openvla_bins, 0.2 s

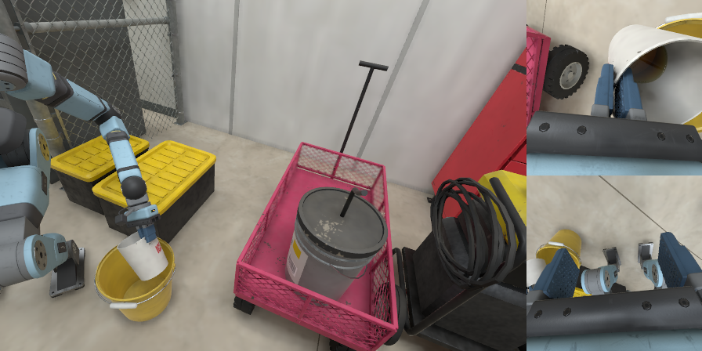R -683 297 205, -13 79 60, -90 16 -40, 94. L -385 209 818, 24 97 9, -93 20 30, 7. Camera 1177, 13 -79 -60

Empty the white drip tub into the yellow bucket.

128 128 128 128 128 128 255 123 125 130 111 140 108 0
